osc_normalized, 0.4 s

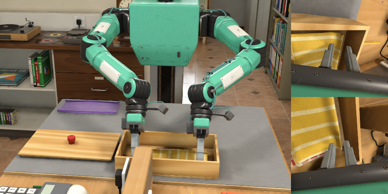R 883 -27 62, 54 3 -84, 84 2 54, 19. L 883 179 58, 54 1 -84, 84 1 54, 24. Base. Camera 2014 151 711, -92 -12 -37, -12 99 0

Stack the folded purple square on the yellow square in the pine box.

[-0.284, -0.205, 0.307, -0.013, 0.200, -0.002, 0.53, -0.278, -0.196, 0.315, -0.032, 0.208, 0.000, 0.51, 0.000, 0.000, 0.000]
